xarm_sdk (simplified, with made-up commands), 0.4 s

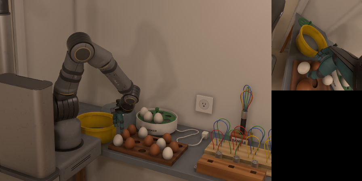R 302 -107 939, 1 0 -100, 64 77 0, 52, tips 12 7 105, 18 72 106, 4 72 105. Base. Camera -1160 -934 1701, 84 43 -33, 47 -88 3
arm.set_servo_cartesian([302.1, -106.9, 938.8, 179.8, 0.4, 140.3])
arm.set_gripper_position(551)
arm.move_thumb(12.4, 6.8, 104.5)
arm.move_index(17.9, 71.5, 105.5)
arm.move_middle(3.6, 71.7, 105.3)
base.move(0.0, 0.0, 0.0)

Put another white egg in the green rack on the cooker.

arm.set_servo_cartesian([299.0, -106.2, 925.9, 179.9, 0.2, 140.5])
arm.set_gripper_position(552)
arm.move_thumb(12.4, 6.5, 104.5)
arm.move_index(17.9, 72.0, 105.5)
arm.move_middle(3.9, 71.7, 105.3)
